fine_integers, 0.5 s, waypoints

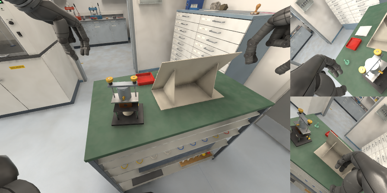R 421 -161 353, 0 0 -100, 77 64 0, 41, tips 15 18 124, 24 75 125, 6 75 126, -10 40 66, -21 39 60. L 387 336 344, 0 0 -100, -100 -9 0, 28, tips 15 -25 124, 23 -68 125, 6 -68 126, -10 -40 66, -22 -39 60. Base. Head 18 37. Camera 116 26 463, 71 24 -66, 30 -95 -3
42134,-16109,35321,13326,28440,-29,4148,1477,1820,12437,2396,7464,12534,604,7471,12555,-979,4013,6577,-2132,3887,5969,38686,33642,34411,-23127,21235,17,2816,1510,-2526,12445,2350,-6847,12522,625,-6838,12566,-996,-4017,6604,-2154,-3927,5976,0,0,0,3078,6399

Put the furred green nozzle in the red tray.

42024,-16075,35360,13320,28434,-43,4122,1496,1807,12437,2393,7469,12532,601,7476,12551,-984,4004,6577,-2107,3890,5972,38574,33671,34438,-23132,21236,4,2798,1515,-2593,12436,2347,-6854,12520,623,-6812,12532,-965,-4015,6591,-2082,-3927,5963,-2765,3799,-3093,3075,6396
